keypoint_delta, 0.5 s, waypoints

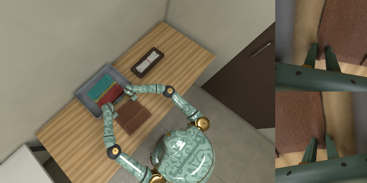R -74 1165 341, 3 100 -6, -69 7 72, 21. L -225 1165 198, 5 100 -5, 73 -7 -68, 21. Base. Camera 1180, -2 94 33, 100 2 0

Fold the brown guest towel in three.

R506502495488502511507500492 L504502495490502511508499494 B500500500
